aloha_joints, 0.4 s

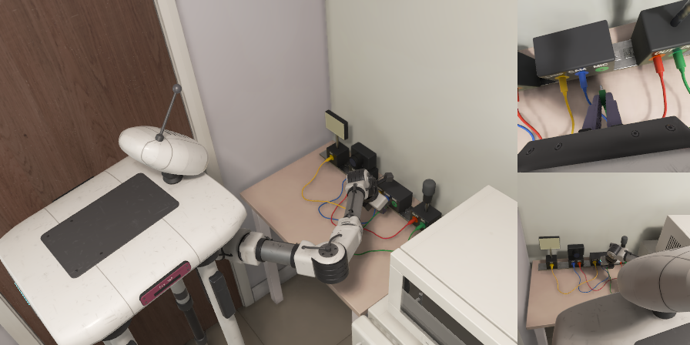R joints 75 97 -94 108 76 -65 46, 785 -187 53, 43 -8 -90, -14 -99 2, 10. Torso joints 506. Base. Camera -215 -918 1378, 43 61 -67, 73 -67 -14
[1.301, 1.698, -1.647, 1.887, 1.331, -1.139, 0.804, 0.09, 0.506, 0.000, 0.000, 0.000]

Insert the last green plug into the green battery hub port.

[1.279, 1.689, -1.645, 1.831, 1.341, -1.138, 0.765, 0.00, 0.506, 0.000, 0.000, 0.000]
